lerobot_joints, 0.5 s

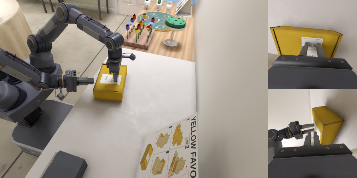R joints -29 32 -10 130 -10 -51 85, 506 8 118, 83 52 -20, -20 -5 -98, 8. L joints -15 52 2 52 -21 83 32, 609 98 94, 0 0 -100, 19 -98 0, 30. Torso joints 367. Base. Camera 840 -496 686, -14 67 -73, 96 26 6
{"right_j1.pos": -29.5, "right_j2.pos": 32.1, "right_j3.pos": -10.4, "right_j4.pos": 129.9, "right_j5.pos": -10.0, "right_j6.pos": -51.1, "right_j7.pos": 84.9, "right_grip.pos": 8, "left_j1.pos": -15.4, "left_j2.pos": 51.9, "left_j3.pos": 1.9, "left_j4.pos": 51.9, "left_j5.pos": -21.0, "left_j6.pos": 82.6, "left_j7.pos": 31.6, "left_grip.pos": 27, "t1.pos": 366.9, "forward.pos": 0.0, "left.pos": 0.0, "turn_left.pos": 0.0}

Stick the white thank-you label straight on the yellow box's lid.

{"right_j1.pos": -29.0, "right_j2.pos": 31.6, "right_j3.pos": -10.4, "right_j4.pos": 130.0, "right_j5.pos": -10.8, "right_j6.pos": -50.8, "right_j7.pos": 85.1, "right_grip.pos": 8, "left_j1.pos": -16.4, "left_j2.pos": 47.1, "left_j3.pos": 1.7, "left_j4.pos": 62.9, "left_j5.pos": -21.0, "left_j6.pos": 77.2, "left_j7.pos": 34.7, "left_grip.pos": 27, "t1.pos": 367.2, "forward.pos": 0.2, "left.pos": 0.1, "turn_left.pos": 0.0}
